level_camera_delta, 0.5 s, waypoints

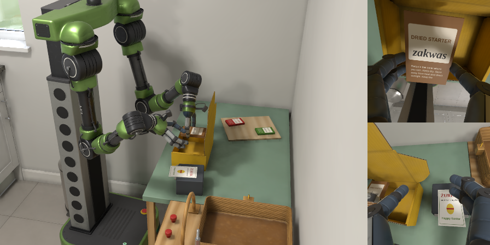R 1 888 1459, 84 54 7, 2 10 -99, 70, tips 0 -44 145, 12 43 147, -12 43 147. L 33 985 1682, 4 100 0, -19 1 -98, 69, tips 0 43 145, 12 -44 147, -12 -44 147. Base. Camera 1905, 0 49 87, 100 -1 0

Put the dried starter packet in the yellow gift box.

R500500500500500500499i500500500m500500500 L497500476500501505485t500487498i500513499m500513499 B500500500
